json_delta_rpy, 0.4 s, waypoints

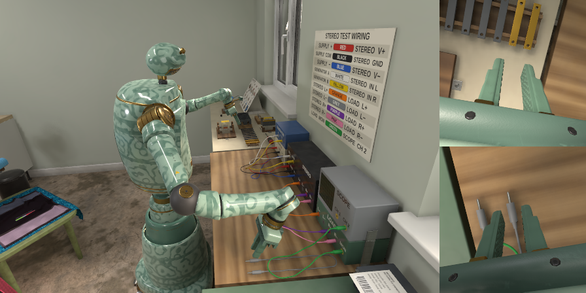R 379 -483 48, -41 1 -91, 0 100 1, 23. L 444 505 160, 39 1 -92, 1 -100 -1, 23. Base. Camera 272 -1104 707, 2 91 -41, 100 -5 -7

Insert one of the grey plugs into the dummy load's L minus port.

{"right": {"position": {"x": -2.8, "y": -3.5, "z": -32.2}, "rotation": {"roll": -0.1, "pitch": 0.0, "yaw": 0.4}}, "base": {"forward": 0.2, "left": 0.0, "turn_left": 0.0}}
